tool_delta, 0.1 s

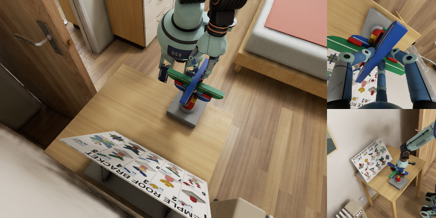R 166 485 438, -5 99 -16, 88 -4 -48, 20, tips 0 -23 147, 14 8 147, -14 8 147. Camera 709, 4 87 50, 100 -5 0

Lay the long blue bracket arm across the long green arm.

R501500508500500500485t500514494i495489496m504491497
